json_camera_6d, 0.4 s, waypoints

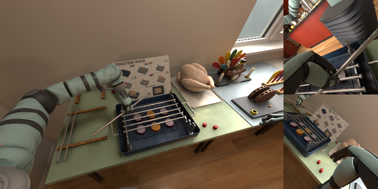R 470 136 385, -16 72 68, -41 -67 61, 80, tips 12 -7 104, 17 85 105, 3 85 106. L -82 84 591, -4 73 68, -70 -50 50, 5, tips 13 -30 105, 18 -48 104, 4 -48 102. Base. Head 16 37. Camera 629, -3 -73 -68
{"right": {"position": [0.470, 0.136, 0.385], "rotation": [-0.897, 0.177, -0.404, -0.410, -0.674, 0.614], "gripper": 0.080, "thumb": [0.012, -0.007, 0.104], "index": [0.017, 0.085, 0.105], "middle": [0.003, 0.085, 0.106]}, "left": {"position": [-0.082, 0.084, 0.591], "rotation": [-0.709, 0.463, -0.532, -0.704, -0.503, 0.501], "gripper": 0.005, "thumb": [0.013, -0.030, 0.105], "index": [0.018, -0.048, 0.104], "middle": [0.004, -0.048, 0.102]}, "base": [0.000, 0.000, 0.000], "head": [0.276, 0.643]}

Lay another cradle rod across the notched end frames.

{"right": {"position": [0.471, 0.137, 0.385], "rotation": [-0.897, 0.177, -0.404, -0.410, -0.675, 0.614], "gripper": 0.080, "thumb": [0.012, -0.007, 0.105], "index": [0.017, 0.085, 0.105], "middle": [0.003, 0.085, 0.106]}, "left": {"position": [0.069, 0.110, 0.553], "rotation": [-0.956, 0.186, -0.226, -0.292, -0.653, 0.699], "gripper": 0.000, "thumb": [0.013, -0.043, 0.101], "index": [0.018, -0.042, 0.101], "middle": [0.004, -0.042, 0.099]}, "base": [0.000, 0.000, 0.000], "head": [0.275, 0.643]}
